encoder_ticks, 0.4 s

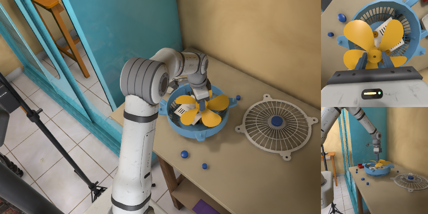R joints -19 31 102 0 46 -129, 569 176 144, 1 0 -100, 53 85 1, 44. Torso joints 521. Camera 20 -334 1095, 36 51 -78, 68 -72 -16
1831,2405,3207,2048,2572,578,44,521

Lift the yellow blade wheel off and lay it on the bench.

1944,2351,3306,2050,2528,858,34,521
